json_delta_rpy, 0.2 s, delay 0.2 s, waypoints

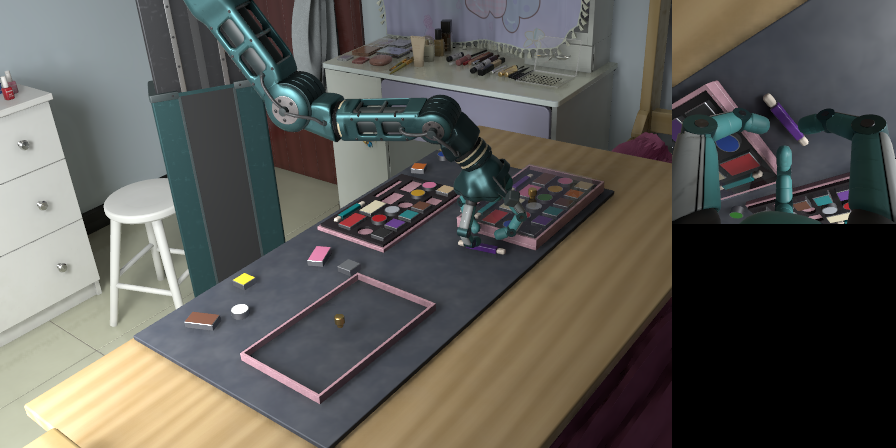R 374 422 29, 0 0 -100, -37 -93 0, 36, tips 0 -27 137, 23 13 136, -23 13 136. Base. Camera 1492 -46 730, -87 16 -47, 23 97 -10

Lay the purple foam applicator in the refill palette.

{"arm": {"position": {"x": 0.0, "y": 0.0, "z": -18.0}, "grip": 0.20, "thumb": {"thumb_x": 0.0, "thumb_y": 5.5, "thumb_z": 0.0}, "index": {"index_x": -4.5, "index_y": -2.5, "index_z": 0.0}, "middle": {"middle_x": 4.5, "middle_y": -2.5, "middle_z": 0.0}}, "base": {"forward": 0.1, "left": 0.0, "turn_left": 0.0}}
